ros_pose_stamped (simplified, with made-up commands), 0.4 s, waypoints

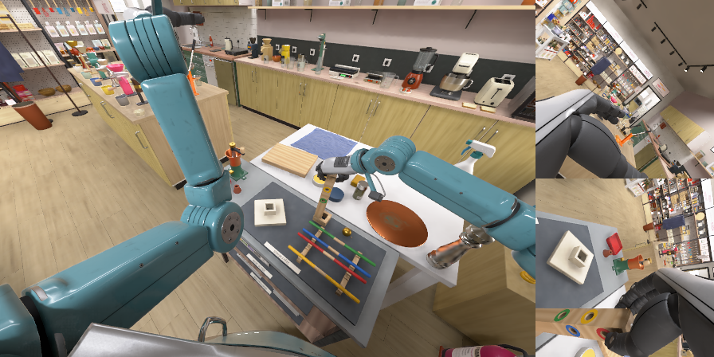R 559 -143 260, 46 -14 -88, 29 96 0, 25, tips 15 25 124, 23 65 125, 6 65 125. L 569 268 656, 99 -15 5, -15 -99 0, 96, tips 15 12 123, 21 -106 124, 4 -106 125. Base. Camera 102 10 672, 72 9 -69, 13 -99 0
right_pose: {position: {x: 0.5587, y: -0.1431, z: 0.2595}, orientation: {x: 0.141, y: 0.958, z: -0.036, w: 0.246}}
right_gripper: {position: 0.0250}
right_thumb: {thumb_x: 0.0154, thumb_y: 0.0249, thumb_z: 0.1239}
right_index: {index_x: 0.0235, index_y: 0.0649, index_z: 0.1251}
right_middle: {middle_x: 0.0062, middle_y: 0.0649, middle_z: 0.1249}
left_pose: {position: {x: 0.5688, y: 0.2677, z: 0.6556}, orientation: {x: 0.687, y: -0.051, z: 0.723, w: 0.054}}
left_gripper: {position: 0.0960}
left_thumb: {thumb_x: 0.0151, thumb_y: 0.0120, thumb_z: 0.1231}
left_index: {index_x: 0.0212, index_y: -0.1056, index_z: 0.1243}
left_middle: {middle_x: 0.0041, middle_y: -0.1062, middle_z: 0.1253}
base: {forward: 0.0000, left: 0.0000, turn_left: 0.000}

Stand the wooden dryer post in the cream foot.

right_pose: {position: {x: 0.5588, y: -0.1396, z: 0.2809}, orientation: {x: 0.137, y: 0.959, z: -0.035, w: 0.246}}
right_gripper: {position: 0.0091}
right_thumb: {thumb_x: 0.0195, thumb_y: 0.0613, thumb_z: 0.1090}
right_index: {index_x: 0.0213, index_y: 0.0460, index_z: 0.1180}
right_middle: {middle_x: 0.0053, middle_y: 0.0474, middle_z: 0.1170}
left_pose: {position: {x: 0.5687, y: 0.2677, z: 0.6557}, orientation: {x: 0.687, y: -0.051, z: 0.723, w: 0.054}}
base: {forward: -0.0002, left: 0.0000, turn_left: 0.000}
